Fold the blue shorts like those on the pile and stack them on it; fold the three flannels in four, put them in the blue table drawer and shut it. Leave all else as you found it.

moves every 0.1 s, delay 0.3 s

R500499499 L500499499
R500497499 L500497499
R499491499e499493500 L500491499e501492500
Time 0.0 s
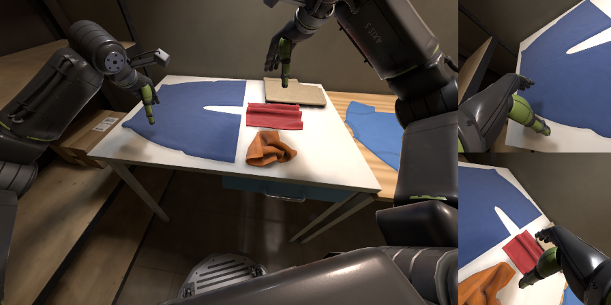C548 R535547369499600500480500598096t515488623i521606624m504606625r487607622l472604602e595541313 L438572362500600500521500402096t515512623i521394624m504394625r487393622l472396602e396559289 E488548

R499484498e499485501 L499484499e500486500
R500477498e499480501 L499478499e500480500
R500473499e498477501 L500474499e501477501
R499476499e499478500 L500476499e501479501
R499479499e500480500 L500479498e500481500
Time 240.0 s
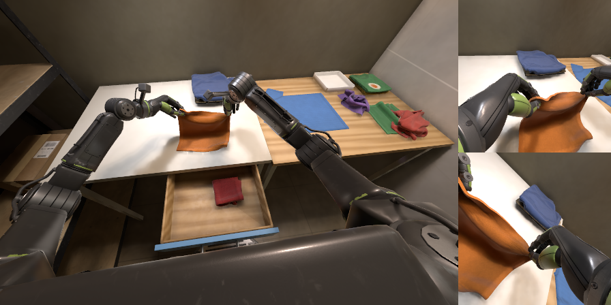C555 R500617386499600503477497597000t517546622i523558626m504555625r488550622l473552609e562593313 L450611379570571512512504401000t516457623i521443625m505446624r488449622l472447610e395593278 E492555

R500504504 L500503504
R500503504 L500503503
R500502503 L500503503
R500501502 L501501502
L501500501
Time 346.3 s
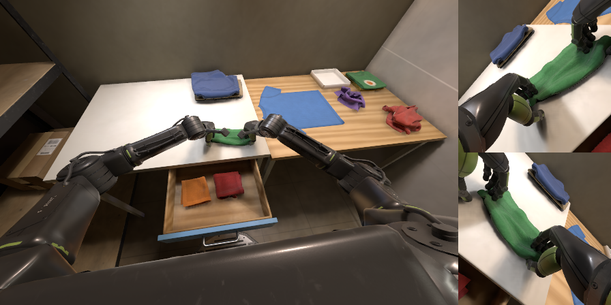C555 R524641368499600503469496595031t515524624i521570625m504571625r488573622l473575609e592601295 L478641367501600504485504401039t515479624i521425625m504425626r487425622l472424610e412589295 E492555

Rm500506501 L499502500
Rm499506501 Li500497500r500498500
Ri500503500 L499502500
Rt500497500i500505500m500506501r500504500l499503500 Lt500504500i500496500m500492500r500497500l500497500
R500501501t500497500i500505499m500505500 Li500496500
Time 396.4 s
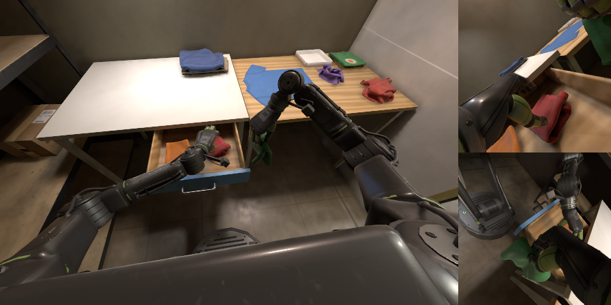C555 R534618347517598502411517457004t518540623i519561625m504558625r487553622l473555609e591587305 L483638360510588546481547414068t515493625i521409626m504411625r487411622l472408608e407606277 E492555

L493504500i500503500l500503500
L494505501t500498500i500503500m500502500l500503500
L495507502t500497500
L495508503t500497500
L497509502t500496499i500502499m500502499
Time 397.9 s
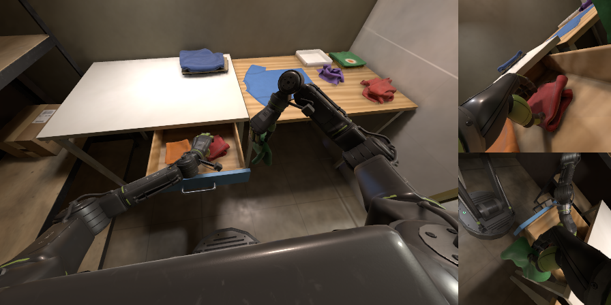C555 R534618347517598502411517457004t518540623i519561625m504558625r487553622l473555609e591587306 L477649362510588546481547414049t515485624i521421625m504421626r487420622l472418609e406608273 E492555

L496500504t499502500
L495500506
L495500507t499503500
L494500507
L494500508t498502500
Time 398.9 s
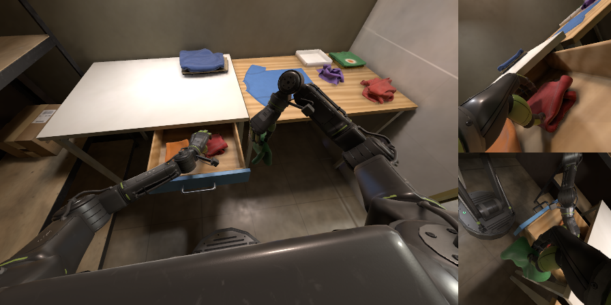C555 R534618347517598503411517457004t518540623i519561625m504558625r487553622l473555609e591587306 L473649367510588546481547414050t515486624i521421625m504421626r487420622l472418609e406607275 E492555

L497499501
L498495500
L498490499
L498485498
L499482497e493490505
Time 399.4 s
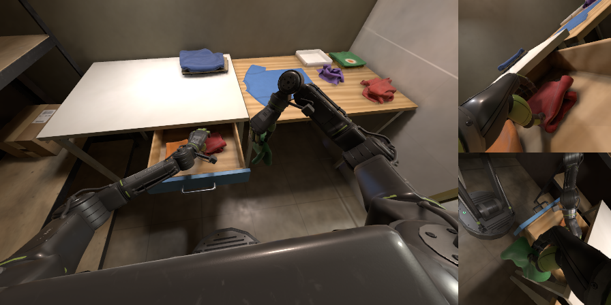C555 R534618347517598502411517457004t518540623i519561625m504558625r487553622l473555609e591587306 L472649370510588546481547414050t515486624i521421625m504421626r487420622l472418609e406606276 E492555

L497480496t501499500e491489504
L494480495
L491479493
L488477491
L485475489
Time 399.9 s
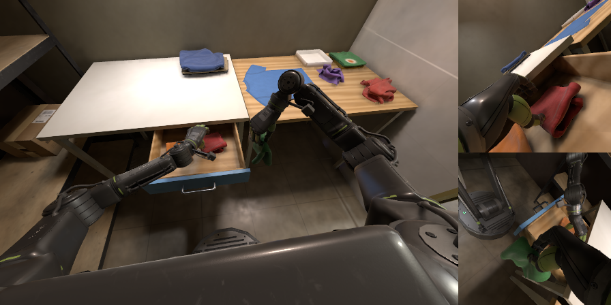C555 R534618347517598502411517457004t518540623i519561625m504558625r487553622l473555609e591587305 L471641369510588546481547414051t514487624i521421625m504421626r487420622l472418609e401601277 E492555

L485476489
L490485493
hold
L500499499
hold
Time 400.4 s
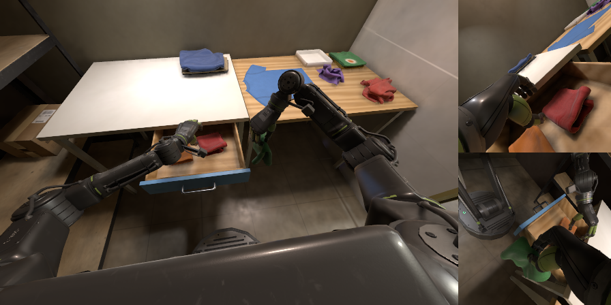C555 R534618347517598502411517457004t518540623i519561625m504558625r487553622l473555609e591587306 L464629364510588546481547414050t515486624i521421625m504421626r487420622l472418609e393595274 E492555

L499498498
L491494494
L482490490
L477490488e480485487
L477491487
L478491488
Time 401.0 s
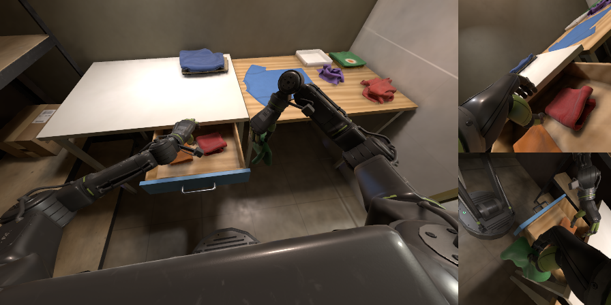C555 R534618347517598502411516457004t518540623i519561625m504558625r487553622l473555609e591587305 L461627362510588546481547414050t515486624i521421625m504421626r487420622l472418609e389593272 E492555

L478491488
L477492487
L477494487
L478495487501500500500
L478495487503500500500
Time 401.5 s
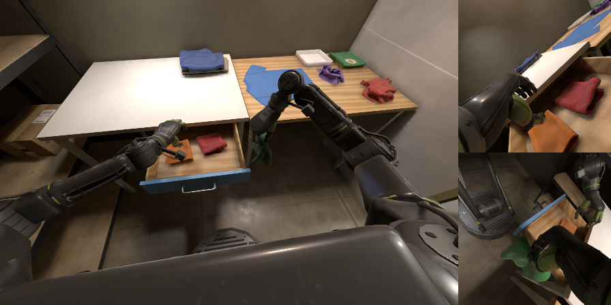C555 R534618347517598502411517457004t518540623i519561625m504558625r487553622l473555609e591587305 L448622356510588546481547414050t515486624i521421625m504421626r487420622l472418609e379586262 E492555

L477495487503500500500
L477496487503500499500
L477496487503500499500
L478497488
L487498492501500500500
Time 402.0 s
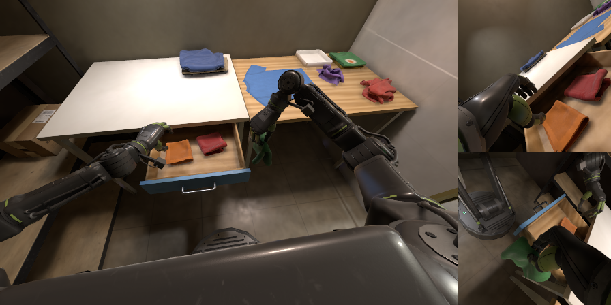C555 R534618347517598502411517457004t518540623i519561625m504558625r487553622l473555609e591587306 L437620350510587549481550415050t515486624i521421625m504421626r487420622l472418609e373581253 E492555

hold
hold
hold
hold
L500499499
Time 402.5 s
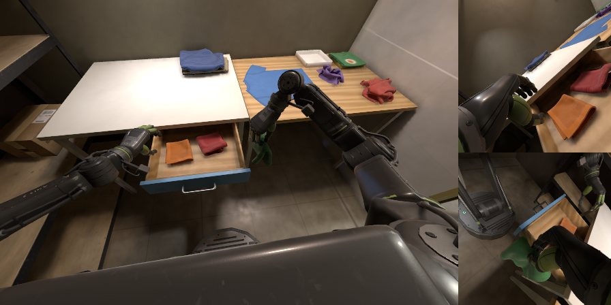C555 R534618347517598502411517457004t518540623i519561625m504558625r487553622l473555609e591587306 L428619346511585552482553417050t515486624i521421625m504421626r487420622l472418609e370577244 E492555

R500500499
R500503500500500499500
R500506500500500498500
R499507500500500497500
R498508500501500497500
R498508501501500497500
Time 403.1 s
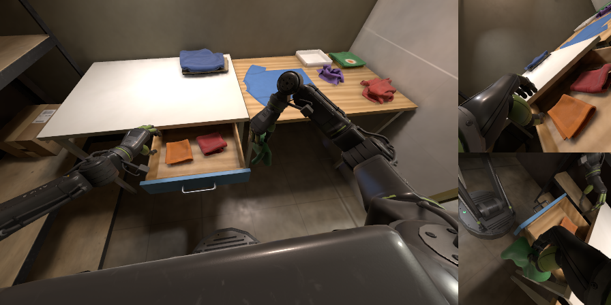C555 R534619348518598502411518457004t518540623i519561625m504558625r487553622l473555609e591587306 L428619346511585551482553417050t515486624i521421625m504421626r487420622l472418609e369577244 E492555

R497509500501500497500
R496509500501500497500
R495508500500500496500
R495507500501500496500t501524489
R494506499501500496500
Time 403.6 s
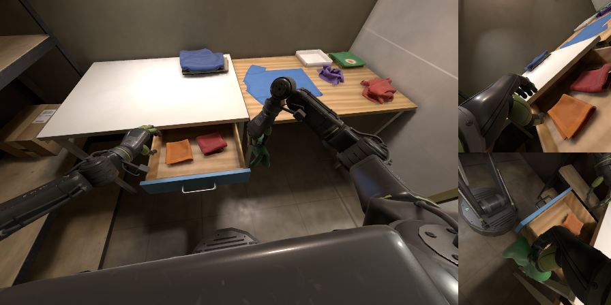C555 R532625348524597503413524458004t518540623i519560625m504558625r487553622l473555609e588589307 L428619346511585551482553417050t515486624i521421625m504421626r487420622l472418609e369577244 E492555

R492505498501500497500
R490504498500500498500m501492497r500499500l500499500
R488504498500500498500
R485503498501500497500
R483502497501500497500i501482494
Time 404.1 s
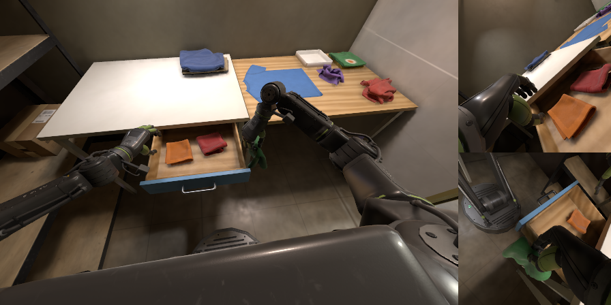C555 R528629348531595504414530458004t518540623i519560625m504558625r487553622l473555609e584590308 L428619346511585551482553417050t515486624i521421625m504421626r487420622l472418609e370577244 E492555

R482502496501500497500t500525488
R483503497501500497500
R483503497t500526488i498482493m500492497r500499500
R483503496l499499500
R483503496
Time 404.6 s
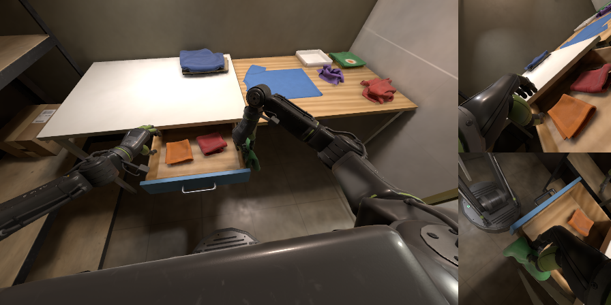C555 R520631347536593505416534458004t519539623i522560626m504557625r487552622l473554609e578591311 L428619346511585551482553417050t515486624i521421625m504421626r487420622l472418609e370577244 E492555

R483503497i500481493l500499500
R482503497500499500500
R483503497
R483503497t500527487m501491496
R484505497
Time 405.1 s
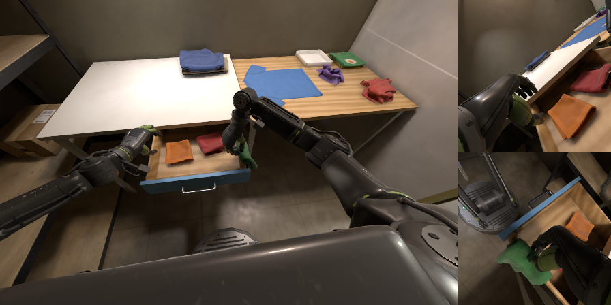C555 R509633346537593505417535458004t519539623i521559626m504557625r487551622l473553609e568592313 L428619346511585551482553417050t515486624i521421625m504421626r487420622l472418609e370577244 E492555

R486507496
R486508496
R486509497r500499500
R487510497
R487510497
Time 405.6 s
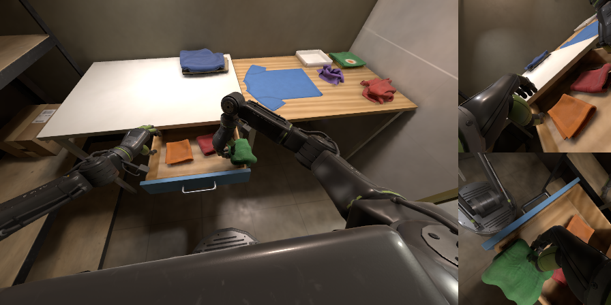C555 R501636345537593505417536458004t519539624i522559626m504556625r487551622l473553609e562593313 L428619346511585551482553417050t515486624i521421625m504421626r487420622l472418609e370577244 E492555

R487510497
R488510497
R488509497
R488509497
R489509497
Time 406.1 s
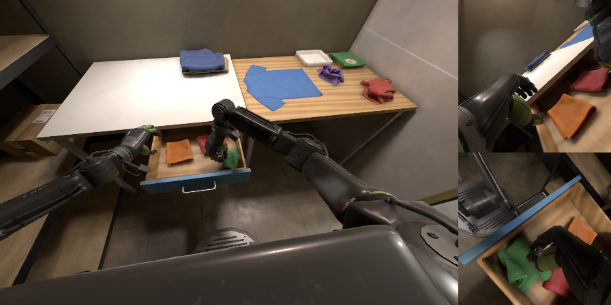C555 R493642343537593505417536458004t519539624i522559626m504556625r487551622l473553609e556595313 L429619346511585551482553417050t515486624i521421625m504421626r487420622l472418609e370577244 E492555

R489508498
R490507498
R490506497
R491506498
R491505498
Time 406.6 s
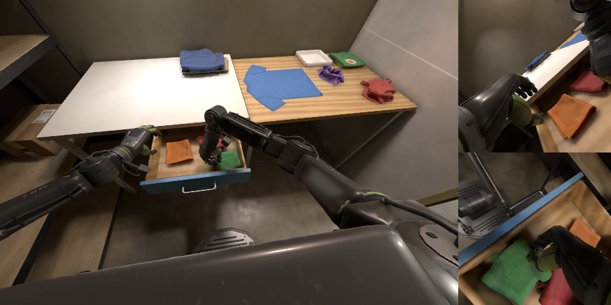C555 R486648343537593505417536458004t519539624i522559626m504556625r487551622l473553609e549596312 L429619346511585551482553417050t515486624i521421625m504421626r487420622l472418609e370577244 E492555

R491504498
R491503498
R492503498
R493502497
R494502497
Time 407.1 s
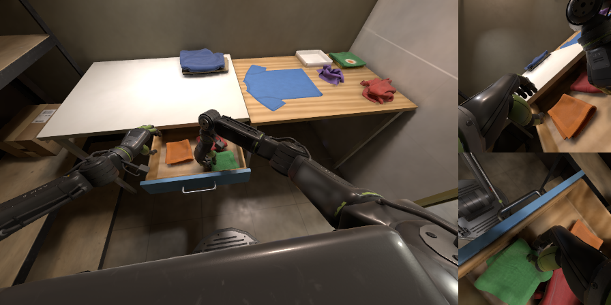C555 R481651342537593505417535458004t519539624i522559626m504556625r487551622l473553609e544597311 L429619346511585551482553417050t515486624i521421625m504421626r487420622l472418609e370577244 E492555

R495502498
R495501499
R496500499
hold
hold
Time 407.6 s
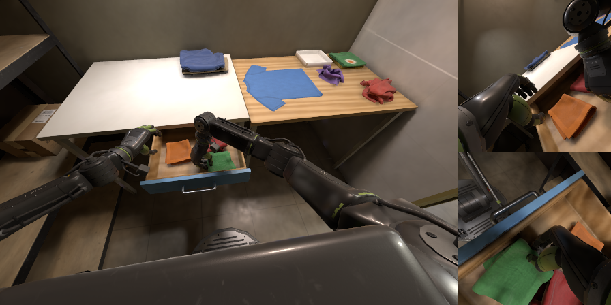C555 R477653341537593505417535458004t519539624i522559626m504556625r487551622l473553609e540596310 L429619346511585551482553417050t515486624i521421625m504421626r487420622l472418609e370577244 E492555

hold
hold
hold
R502500499
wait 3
R501498500t499525489i498483493m500492496r500501500
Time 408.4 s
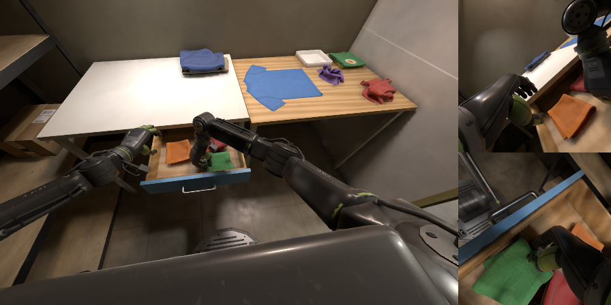C555 R476653341537593505417535458004t519539624i522559626m504556625r487551622l473553609e539596310 L429619346511585551482553417050t515486624i521421625m504421626r487420622l472418609e370577244 E492555

R500497499t498513495i499490496m500497498r500505500l499504500
R499497499t496499500i500498499m500502500r500507500l500506500
R498498499t496493501i500503499m501506500r500507499l500510500
R499497499t496490501i500504499m501507500r500508500
R499497499t497491500i500504499r500507500l500507500
R499497499t498491500i500505500m500505500r500508501l500507500e499495503
R499497499t500495500i500505501m500504500r500507500l500506500e500494504
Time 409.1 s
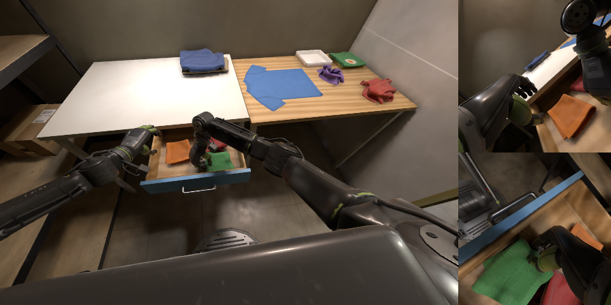C555 R475653341537593505417536458010t517536624i521561626m504560626r487557621l473560609e538596310 L429619346511585551482553417050t515486624i521421625m504421626r487420622l472418609e370577244 E492555

R499497499t501496500i500505501m500505500r500506500l500506500e499496503
Rt501497500i500505500m500505500r500506500l500505500
R499497499t500496500i500505500m500505500r500505500l500505500
R499497499t500496500i500504500m500504500r500504500l500504500e498495502
R499497498t500495500i500504500m500505500r500504500l500505500e499495503
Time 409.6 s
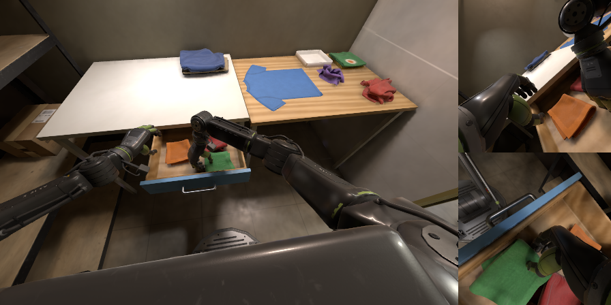C555 R474651341537593505417536458030t515524624i521569626m504569625r487570621l473572609e538594312 L429619346511585551482553417050t515486624i521421625m504421626r487420622l472418609e370577244 E492555

R499497499i500503500r500503500
R498494499
R497490499e498493504
R497488499e499489506
R498486499e499490505
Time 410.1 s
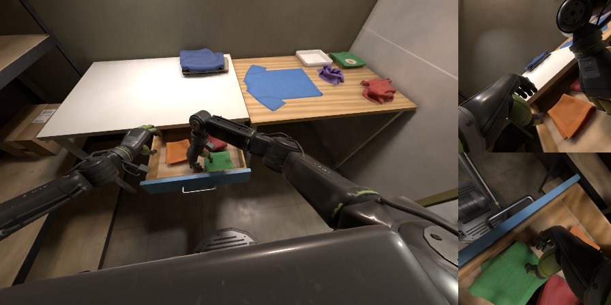C555 R473651340537593505417536458042t515518624i521575626m504576626r487576622l473578610e538593312 L429619346511585551482553417050t515486624i521421625m504421626r487420622l472418609e370577244 E492555

R498484500500501501500
R500483500500503502500
R503482501501505503500
R505483502501506505500
R506484502501506506500
